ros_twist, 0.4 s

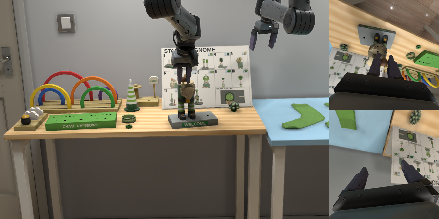R 335 -301 273, 31 0 -95, -1 100 0, 94. L 159 178 207, 37 -9 -93, 23 97 0, 22. Base. Camera -1465 908 614, 89 -35 -29, -38 -93 -3

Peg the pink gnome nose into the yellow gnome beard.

right_twist: {linear: {x: 0.000, y: 0.000, z: 0.000}, angular: {x: 0.00, y: 0.00, z: 0.00}}
right_gripper: {position: 0.094}
left_twist: {linear: {x: -0.008, y: -0.046, z: -0.012}, angular: {x: 0.00, y: 0.00, z: 0.00}}
left_gripper: {position: 0.000}
cmd_vel: {linear: {x: 0.000, y: 0.000}, angular: {z: 0.000}}
